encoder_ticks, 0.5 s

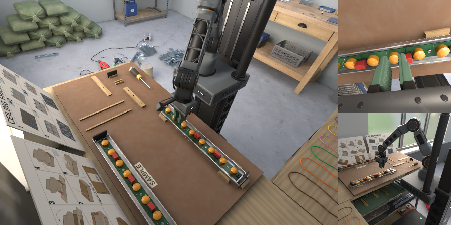R joints -31 26 113 1 41 30, 421 215 101, 0 1 -100, 0 -100 -1, 16. Torso joints 540. Base. Camera 850 581 680, -50 -50 -71, -77 64 9
1700,2347,3329,2054,2513,2391,16,540,0,0,2048

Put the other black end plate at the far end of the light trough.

1925,2286,3426,2049,2479,2169,16,540,0,0,2048
